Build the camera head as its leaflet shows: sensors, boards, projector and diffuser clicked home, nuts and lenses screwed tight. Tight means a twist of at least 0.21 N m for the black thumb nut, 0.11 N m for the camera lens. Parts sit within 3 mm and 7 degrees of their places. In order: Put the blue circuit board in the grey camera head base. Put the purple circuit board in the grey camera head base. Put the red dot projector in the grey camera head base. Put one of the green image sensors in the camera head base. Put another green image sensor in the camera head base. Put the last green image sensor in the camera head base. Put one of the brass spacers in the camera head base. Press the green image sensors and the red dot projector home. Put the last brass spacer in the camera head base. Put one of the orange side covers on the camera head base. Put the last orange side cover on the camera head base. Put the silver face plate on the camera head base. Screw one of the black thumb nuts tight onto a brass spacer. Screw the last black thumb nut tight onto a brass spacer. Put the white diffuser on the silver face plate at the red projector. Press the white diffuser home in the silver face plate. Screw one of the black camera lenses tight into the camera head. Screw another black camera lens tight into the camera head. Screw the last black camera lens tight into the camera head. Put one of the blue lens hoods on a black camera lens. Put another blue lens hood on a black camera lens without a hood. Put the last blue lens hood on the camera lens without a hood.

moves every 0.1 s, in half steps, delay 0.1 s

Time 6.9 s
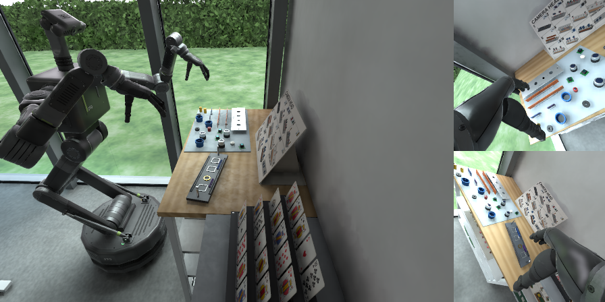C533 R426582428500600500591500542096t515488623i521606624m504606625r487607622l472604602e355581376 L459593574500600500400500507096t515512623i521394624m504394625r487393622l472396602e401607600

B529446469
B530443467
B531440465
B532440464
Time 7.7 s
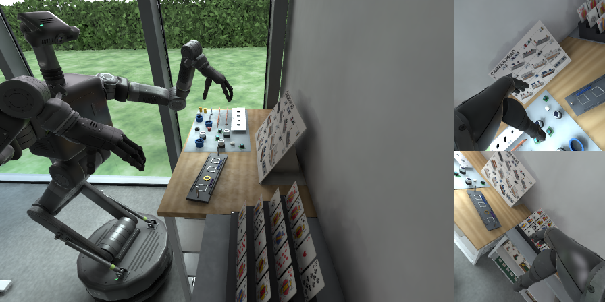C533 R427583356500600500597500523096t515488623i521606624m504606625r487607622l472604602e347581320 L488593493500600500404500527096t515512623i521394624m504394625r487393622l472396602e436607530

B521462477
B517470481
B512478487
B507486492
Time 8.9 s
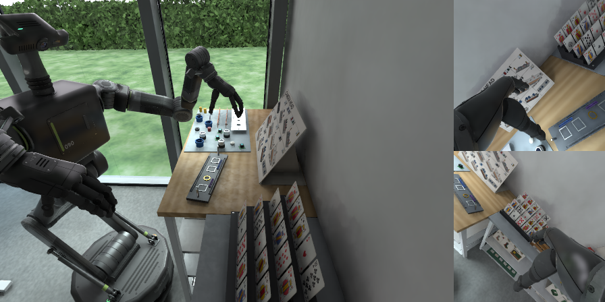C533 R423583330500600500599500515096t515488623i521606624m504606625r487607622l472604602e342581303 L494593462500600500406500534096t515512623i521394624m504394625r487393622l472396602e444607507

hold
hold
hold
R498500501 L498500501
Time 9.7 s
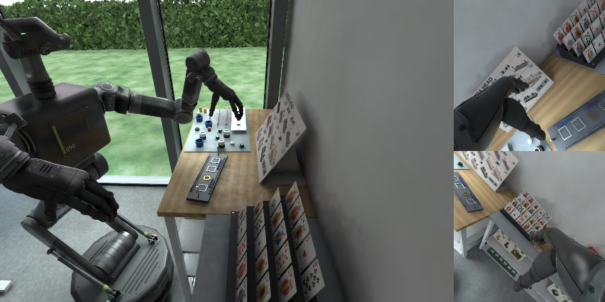C533 R424588331500600500599500515096t515488623i521606624m504606625r487607622l472604602e343588303 L494599462499600500406499534096t515512623i521394624m504394625r487393622l472396602e444612508

R500556500e511562495 L500556500e508548518
R499552503e511560495 L498550501e508546518
R496542502e513554494 L496542502e511542515
R496538502e515554495 L497538503e511538515
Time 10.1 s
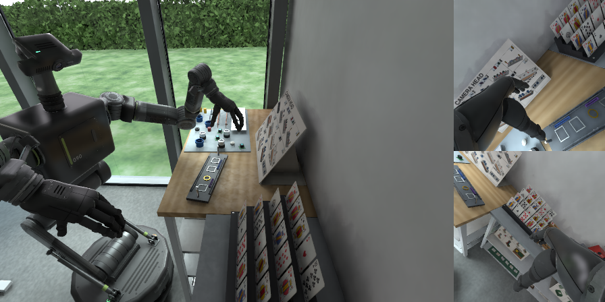C533 R424599330500600501599500515096t515488623i521606624m504606625r487607622l472604602e345601302 L494610462499600501406499534096t515512623i521394624m504394625r487393622l472396602e446622512

R496530502e517550494 L497530503e515532513
R495516504e523540496 L495514504499500498500e517524508
R495500504499500498500e516522497 L495500502e512510501
Le504500500
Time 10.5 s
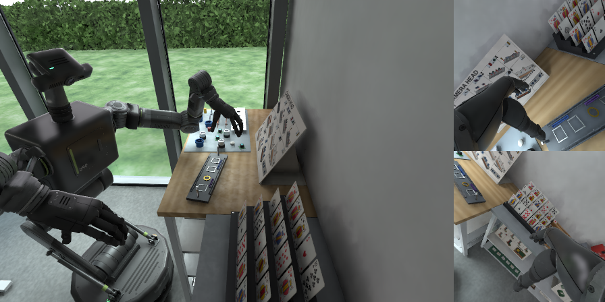C533 R424604331500600500599500515096t515488623i521606624m504606625r487607622l472604602e349609301 L494614462500600500406500534096t515512623i521394624m504394625r487393622l472396602e449627513

hold
hold
hold
L500516500e491504515
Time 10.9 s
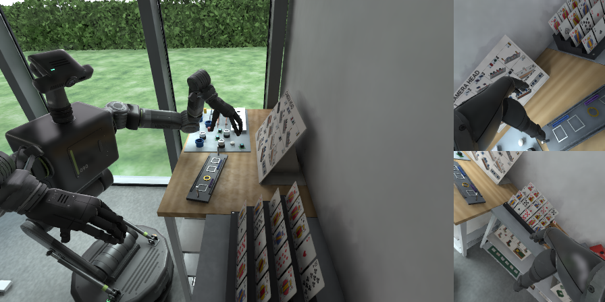C533 R423603331501600500599499515096t515488623i521606624m504606625r487607622l472604602e349608301 L494614462500600500406500534096t515512623i521394624m504394625r487393622l472396602e449626514

L500528500e486506528
L497524503e489504525
L497510503e494502511
hold
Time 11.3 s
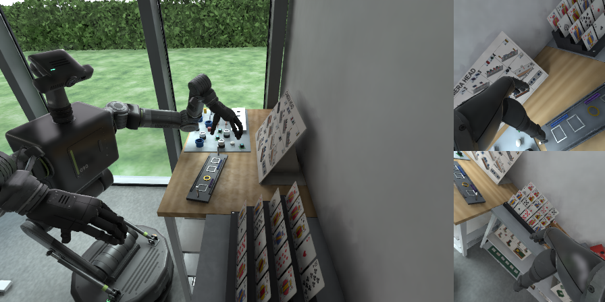C533 R423603331501600500599499515096t515488623i521606624m504606625r487607622l472604602e349608301 L494618462500600500406500534096t515512623i521394624m504394625r487393622l472396602e447627518

hold
hold
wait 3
L496496502
hold
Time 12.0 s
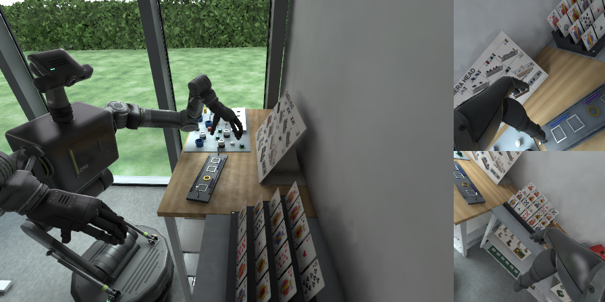C533 R423603331501600500599499515096t515488623i521606624m504606625r487607622l472604602e349608301 L494618462500600500406500534096t515512623i521394624m504394625r487393622l472396602e447627518

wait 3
Lr500502500
Li501500500m501500500r500520501l501508504
Li502500500r501551487l503537506
Li502500500m502500500r502561457l507561486
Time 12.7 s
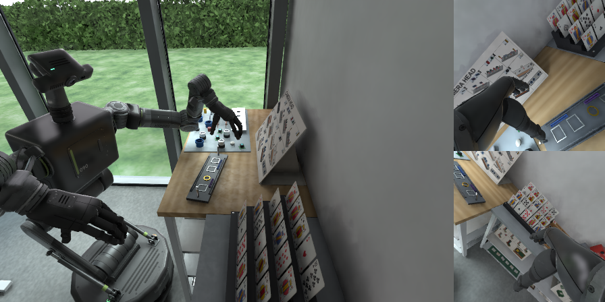C533 R423603331501600500599499515096t515488623i521606624m504606625r487607622l472604602e349608301 L494618462500600500406500534096t515512623i522395624m505394625r487408623l472402605e447627518

Lr502540448l506552460
Lr502513464l504525456
Lr501501488l500503472
Lr500500498l500500492
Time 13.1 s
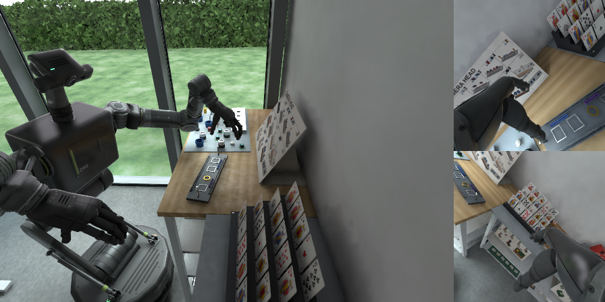C533 R423603331501600500599499515096t515488623i521606624m504606625r487607622l472604602e349608301 L494618462500600500406500534096t515512623i523394624m506394625r490460570l479462566e447627518

Lr500500498l501500498
L502498505r500499497l501500498
L508498518504502500500r500500498l500499498
L519496537508502503500r500500498e496478526
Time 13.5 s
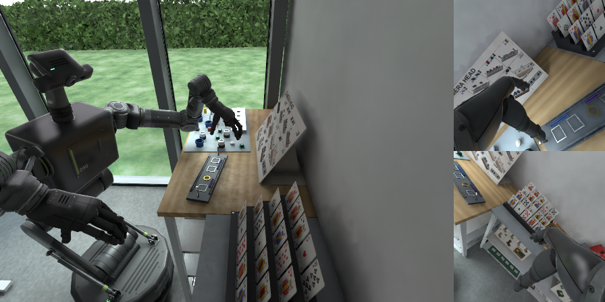C533 R423603331501600500599499515096t515488623i521606624m504606625r487607622l472604602e349608301 L494618463500600500406500534096t515512623i523394624m506394625r490460567l479462561e447627518

L527492560512504503500e490464542
L536490583515504504500e485456553
L541486609515504504500e476450564
L541484638514502507500e465444573
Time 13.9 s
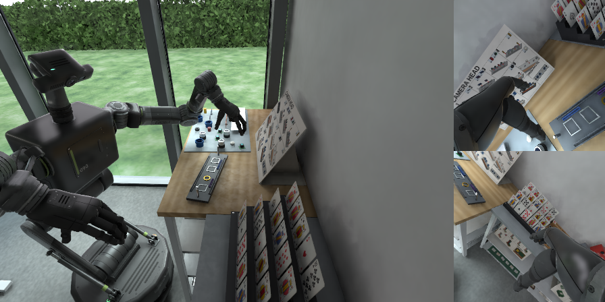C533 R423603331501600500599499515096t515488623i521606624m504606625r487607622l472604602e349608301 L500617476497599510407494536096t515512623i523394624m506394625r490460566l479461560e444618528

L538480665511500506500e451440581
L526478688507496506500e441442582
L511478713503492503500e428448583
L493478730497490499500e418452581
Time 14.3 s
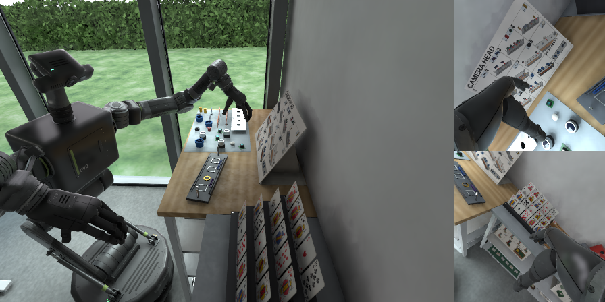C533 R423603331501600500599499515096t515488623i521606624m504606625r487607622l472604602e349608301 L508613510492598516407487535096t515512623i523394624m506394625r490460566l479461560e433607545

L470484738494486496500e408462577
L447492742490484493500e402472569
R497498499 L428500733489482490500e403484557
L411508719489480485500e402492549
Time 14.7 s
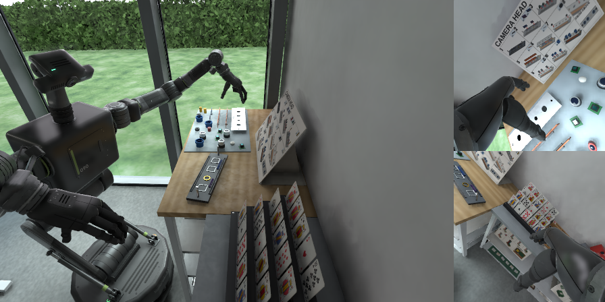C533 R423603331501600500599499515096t515488623i521606624m504606625r487607622l472604602e349608301 L502611558493599510404491526096t515512623i523394624m506394625r490460566l479461560e414601559

L398520700489478485500e403498542
L396526673491478484500e412508534
L403528639492480486500e425510523
L415528607495484489500e441514516
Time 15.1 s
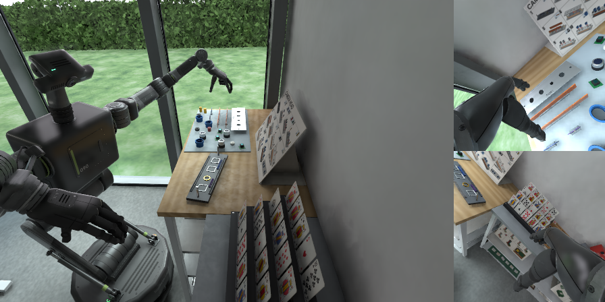C533 R423603331501600500599499515096t515488623i521606624m504606625r487607622l472604602e349609301 L483616597503600502401502512096t515512623i523394624m506394625r490460566l479461560e397601566

L436524576497488493500
L458516543498492496500
L483506516
L496498502
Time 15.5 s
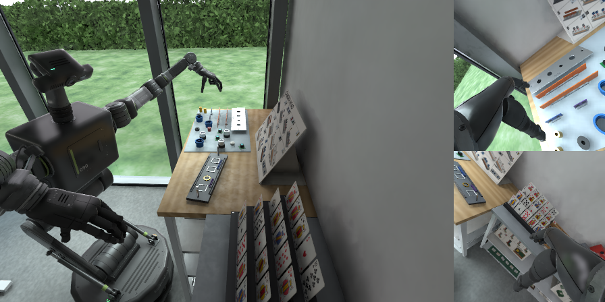C533 R423603331501600500599499515096t515488623i521606624m504606625r487607622l472604602e349608301 L471621611508600499400508504096t515512623i523394624m506394625r490460566l479461560e391603567

hold
hold
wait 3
L500496496
L502496495
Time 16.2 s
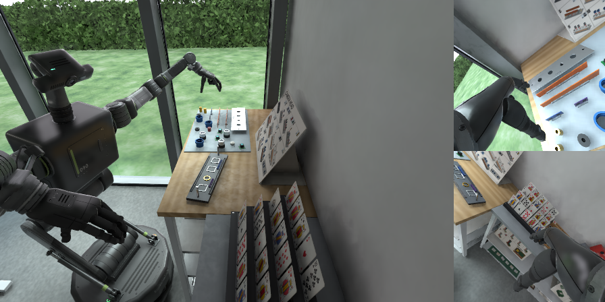C533 R423603331501600500599499515096t515488623i521606624m504606625r487607622l472604602e349608301 L471621611507600499400507504096t515512623i523394624m506394625r490460566l479461560e391603567

hold
hold
hold
L499528498t500495501i500508501m500505500
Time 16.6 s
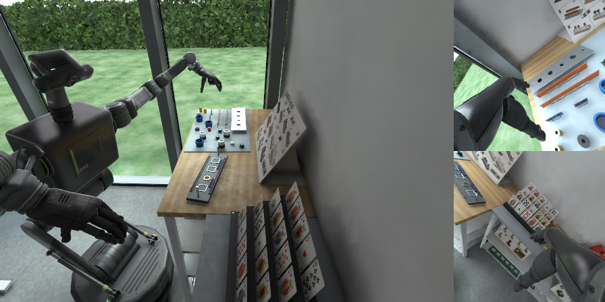C533 R423603331501600500599499515096t515488623i521606624m504606625r487607622l472604602e349608301 L472620611507600500400507504096t515512623i523394624m506394625r490460566l479461560e391603567

L499560498t500490501i500514501m500511500
L496588500501500497500t500489501i500514500m500512500
L497596499t500487500i501511500m500512500
L497588497t500488500i501512500m500512500
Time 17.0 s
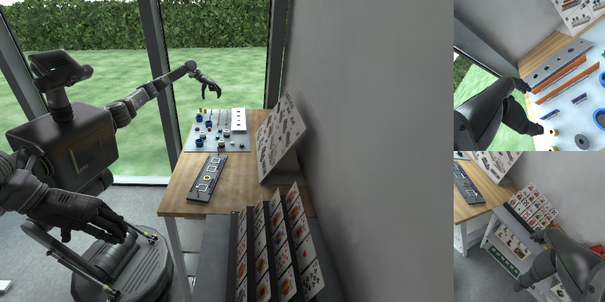C533 R423603331501600500599499515096t515488623i521606624m504606625r487607622l472604602e349608301 L471636611508600500400508504075t515499624i523411625m506407625r490460566l479461560e384606568

L498572496t500488500i500513500m500512500
L499540498t500487500i500512500m500512500
Lt500489500i500512500m500512500
Lt500490500i500512500m500512500
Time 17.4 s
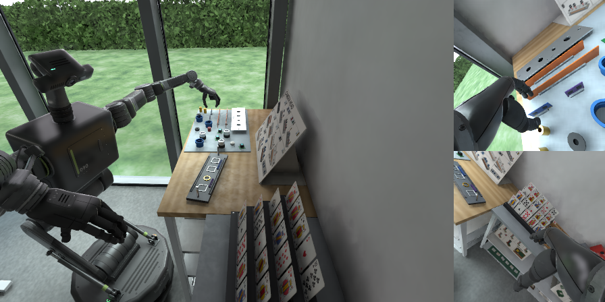C533 R423603331501600500599499515096t515488623i521606624m504606625r487607622l472604602e349608301 L471646611509600500400509504043t515484624i524427625m506423625r490460566l479461560e382608568

Lt500491500i500505500m500512500
L499498498t500490500i500505500m500505500
Lt500492500i500503500m500505500
Lt500496500m500504500
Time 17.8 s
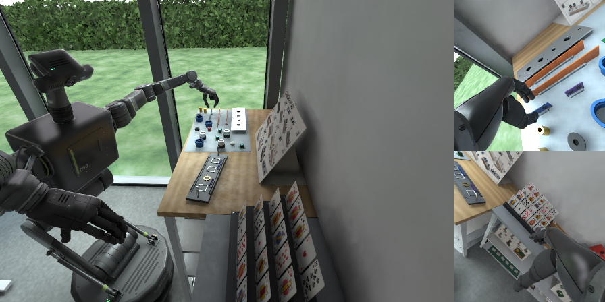C533 R423603331501600500599499515096t515488623i521606624m504606625r487607622l472604602e349608301 L471646611509600500400509504023t515472625i524435626m506433625r490460566l479461560e382608568

Li500502500m500502500
Lt500494498i499504499m500504498r500500498l500500498
Lt500499500i499500500m501500500r499500500l500500499
Li500499500m500500501r500500501
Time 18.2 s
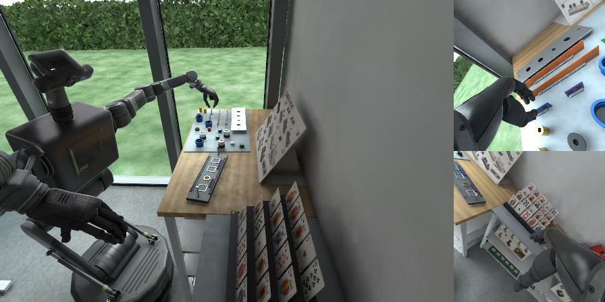C533 R423603331501600500599499515096t515488623i521606624m504606625r487607622l472604602e349608301 L471646611509600500400509504016t515469624i523438625m507437625r490460566l478461559e382608568

Lm500499501r500500501l500500501
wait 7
L498518496
L498538495
L498544496
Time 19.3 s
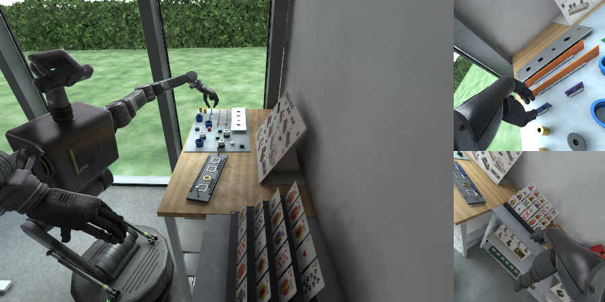C533 R423603331501600500599499515096t515488623i521606624m504606625r487607622l472604602e349608301 L471649610508600500400508504019t515470625i524437625m506437626r490460566l478461560e381608569

L499532498500500500500
L499516498
hold
hold
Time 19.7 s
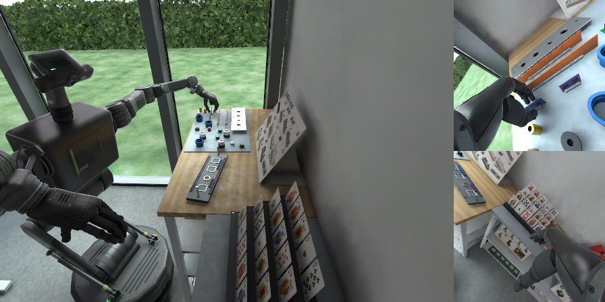C533 R423603331501600500599499515096t515488623i521606624m504606625r487607622l472604602e349608301 L471655610508600500400508504019t515470625i524437625m506437626r490460566l478461560e381609568

hold
Lt500494500i500505500m500505500
hold
Lt500494500i500505500m500506500
Lt500495500i500505500m500506500
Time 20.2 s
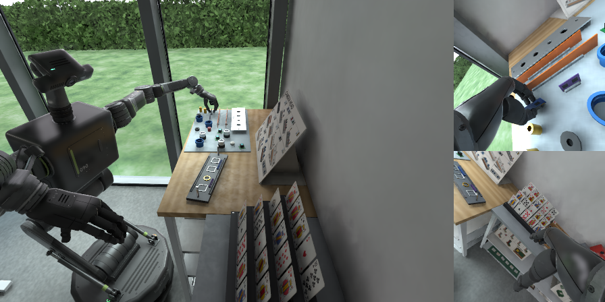C533 R423603331501600500599499515096t515488623i521606624m504606625r487607622l472604602e349608301 L471655610508600500400508504009t515465625i524441625m506441626r490460566l478461560e381609568

Lt500495500i500505500m500506500
Lt500495500i500505500m500506500
L499496498t500498499i500502500m500501499
L499494498t501492497i499502499m500503498r500500499l501500499
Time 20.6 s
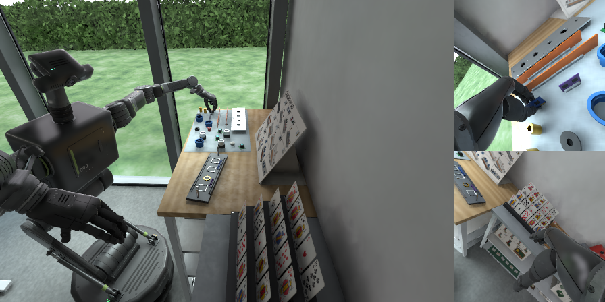C533 R423603331501600500599499515096t515488623i521606624m504606625r487607622l472604602e349608301 L471654610508600500400508504000t515462625i524446626m506447626r490460566l478461560e381609568

L499484498t501486494i498505497m499506496r500500497l501500497
L499466498t502483493i498507496m499508495
L501448497i499506497r500500497l501500497
L501436497i499507497m499508496r500500497
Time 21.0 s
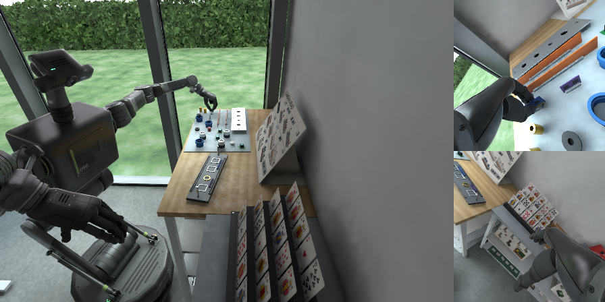C533 R423603331501600500599499515096t515488623i521606624m504606625r487607622l472604602e349608301 L471650610508600500400508504000t515459624i523447625m506447625r490460564l479461557e381608569

L499446498r500500497l501499498e509496500
L499470498t501486495r500500497l500500498
Lr500500497l500500498
hold
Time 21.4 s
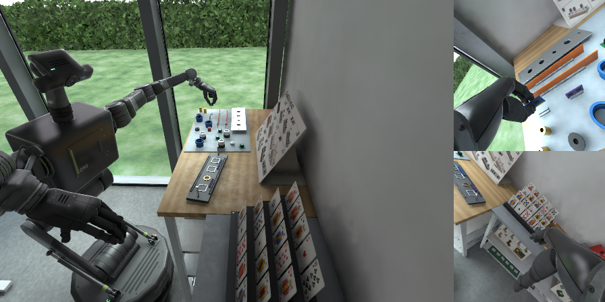C533 R423603331501600500599499515096t515488623i521606624m504606625r487607622l472604602e349608301 L471642610508600500400508504000t515459624i523447624m505447625r490460560l479461554e382607568

Lt501485494r500499498l500499498
L500498491
L502494462500502500500
L506490427502504499500r500499499l500499499
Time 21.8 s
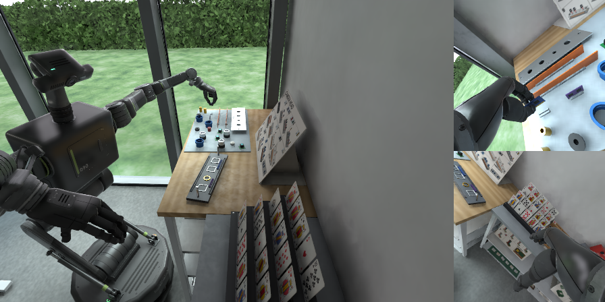C533 R423603331501600500599499515096t515488623i521606624m504606625r487607622l472604602e349608301 L471642609508600500400508504000t515459624i523447624m505447625r490460558l479460552e381608569

L512488400504506498500
L513488389504506498500
L512488382501506497500r499499499
L512488382501506497500e478500499
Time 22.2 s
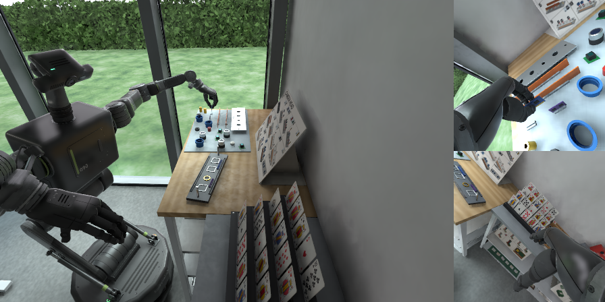C533 R423603331501600500599499515096t515488623i521606624m504606625r487607622l472604602e349608301 L473640590509600502401509508000t515459624i523447624m505447625r490459557l478459551e372607569

L513488384501506497500e487498500
L515486383503506497500e496500500
L513486384504506498500
L512486382502506499500
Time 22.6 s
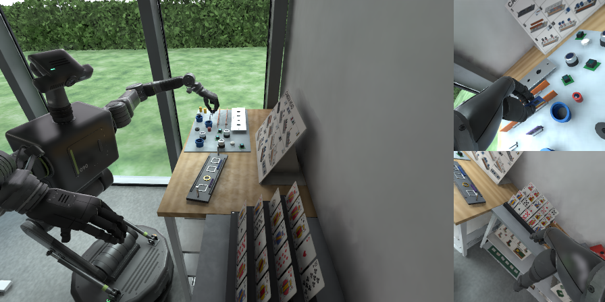C533 R423603331501600500599499515096t515488623i521606624m504606625r487607622l472604602e349608301 L476638567511599503401511512000t515459624i523447624m505447625r490458556l478459551e371607569

L513488384501506497500
L515488383501506497500
L513488384501506497500t500486495r500499499l500499500e538494500
L513488384501506497500e552502498
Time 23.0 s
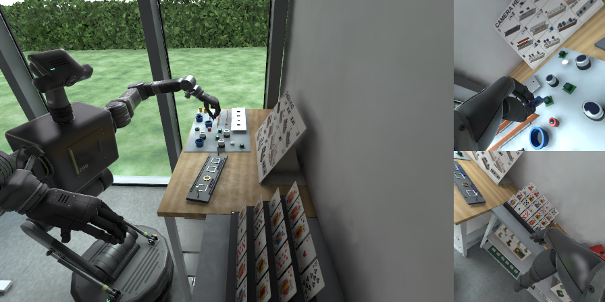C533 R423603331501600500599499515096t515488623i521606624m504606625r487607622l472604602e349608301 L478636543513599504402512516000t515459624i523447624m505447625r490458556l478459551e376604569

L513488384503506497500
L513488384503506497500
L513490384502506499500
L513488384502506499500
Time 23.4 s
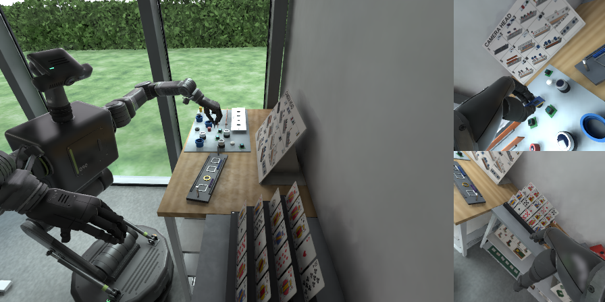C533 R423603331501600500599499515096t515488623i521606624m504606625r487607622l472604602e348608301 L481634520515599505403514520000t515459624i523447624m505447625r490457556l478458551e389603568

L512490382503506497500
L511492385503506497500
L512496387503506497500
L513502384
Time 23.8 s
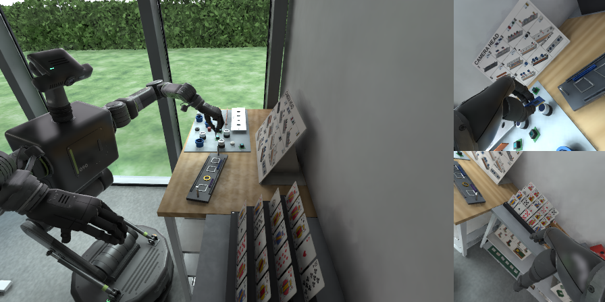C533 R423603331501600500599499515096t515488623i521606624m504606625r487607622l472604602e348608301 L483633497517598507404515524000t515459624i523447624m505447625r490457556l478458551e408602562

L513506384501504497500
L511510385501506497500
L510528397503506497500
L508550411e571508443
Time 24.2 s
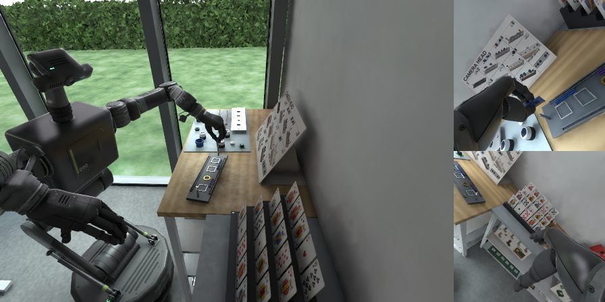C533 R423603331501600500599499515096t515488623i521606624m504606625r487607622l472604602e348608301 L486635474519598507405516528000t515459624i523447624m505447625r490457556l478458551e428602550

L506566440501502497500
L502564466
L498542486499502498500t499485494
hold
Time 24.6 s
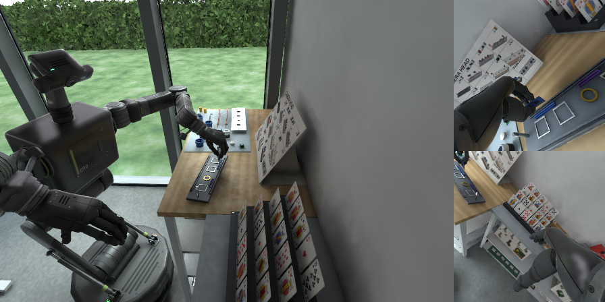C533 R423604331501600500599499515096t515488623i521606624m504606625r487607622l472604602e349608301 L487647463520598508406517529000t515459624i523447624m505447625r490457556l478458551e434605544

hold
hold
hold
hold
L499498503
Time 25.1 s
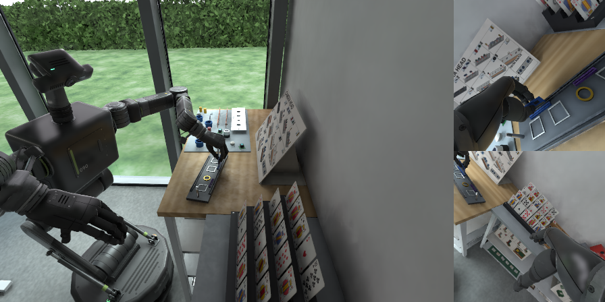C533 R423604331501600500599499515096t515488623i521606624m504606625r487607622l472604602e349608301 L487648462520598508406517530000t515459624i523447624m505447625r490457556l478458551e434605544

L498500505
hold
hold
hold
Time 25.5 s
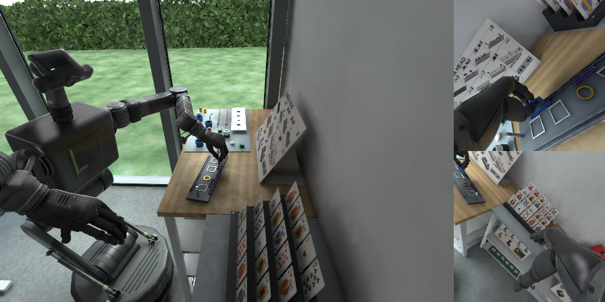C533 R423604331501600500599499515096t515488623i521606624m504606625r487607622l472604602e349608301 L487648463520598508406517530000t515459624i523447624m505447625r490457556l478458551e434605544

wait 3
L495502502
L493506503502500499500
L493510503
L496510502
L498508501
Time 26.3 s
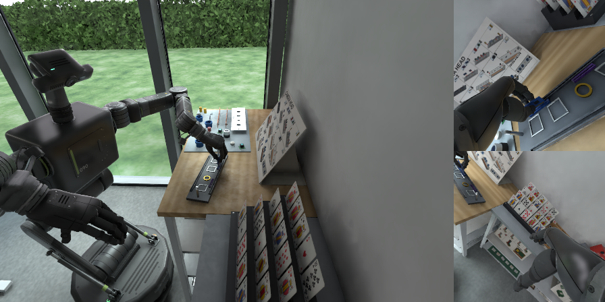C533 R423603331501600500599499515096t515488623i521606624m504606625r487607622l472604602e349608301 L486650463521597509406517530000t515459624i523447624m505447625r490457556l478458551e434606544

L499506498
L499504498496500502500
L497502499494500501500
L498502501492500501500
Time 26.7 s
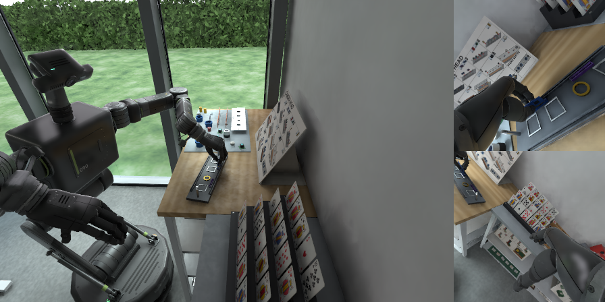C533 R423604331501600500599499515096t515488623i521606624m504606625r487607622l472604602e349608301 L486652463520598507406517530000t514459624i523447624m505447625r490457556l478458551e433606545

L498502501492500501500
L499500503494500501500
L499500503494500501500
L500502504492500501500
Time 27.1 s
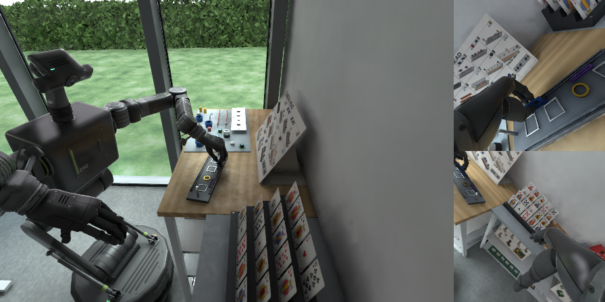C533 R423603331501600500599499515096t515488623i521606624m504606625r487607622l472604602e349608301 L486652463519598502406518529000t514459624i523447624m505447625r490457556l478458551e432607546

L500504504492500501500
L500504504
L499504503
L499506503
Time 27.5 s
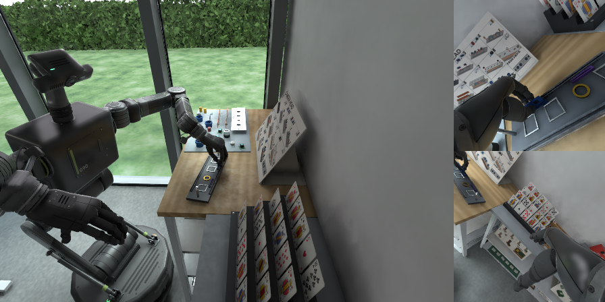C533 R423604331501600500599499515096t515488623i521606624m504606625r487607622l472604602e349608301 L486653463518598498406518528000t515459624i523447624m505447625r490457556l478458551e430607547

L499508503
hold
hold
L499506503i499506498m500509495
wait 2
L499502503
L499498503
